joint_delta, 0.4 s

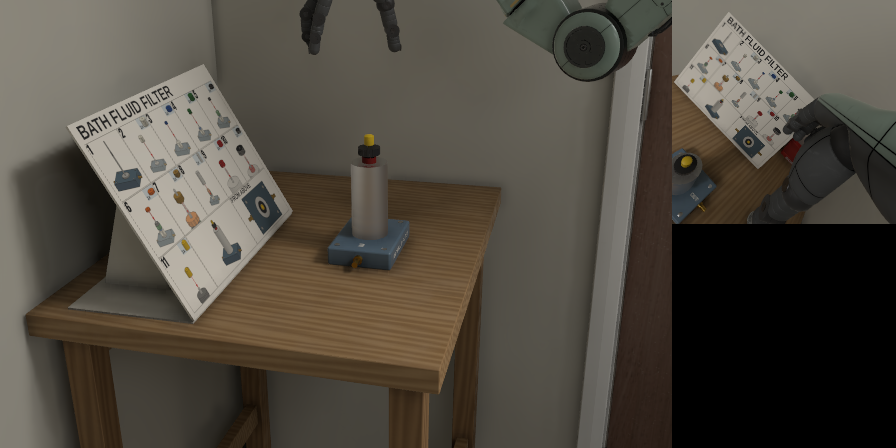R joints 34 37 98 20 -103 -23, 655 -283 312, 0 0 -100, 100 -1 0, 109, tips 20 -8 149, 27 120 150, 5 121 150, -16 121 145. Torso joints 770. Base. Camera 659 1023 522, 2 -93 -37, -100 -1 -2

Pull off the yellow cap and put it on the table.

R476477545468491546468t500517500i500483500m500483500r500483500
